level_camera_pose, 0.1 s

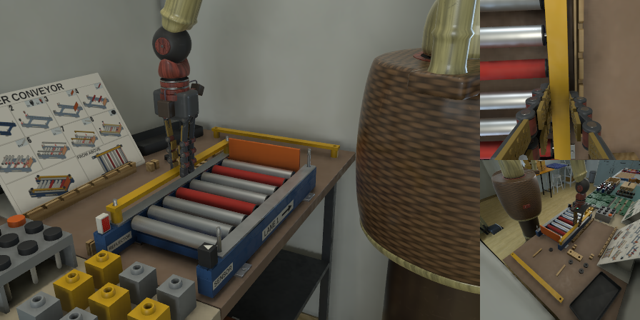R -149 381 949, -1 100 0, -87 -1 49, 23. Base. Camera 487, -1 36 93, 100 2 0
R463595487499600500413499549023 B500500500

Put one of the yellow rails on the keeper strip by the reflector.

R463595487499600500412499548038
